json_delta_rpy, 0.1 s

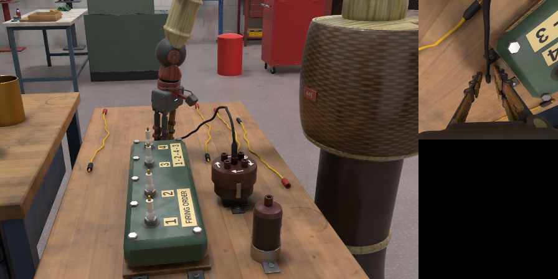R 569 -181 28, 8 -9 -99, 74 67 0, 31. Base. Camera 803 908 512, -30 -87 -39, -95 32 0

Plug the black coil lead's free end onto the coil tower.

{"arm": {"position": {"x": 0.3, "y": -0.6, "z": 0.0}, "grip": 0.00}}
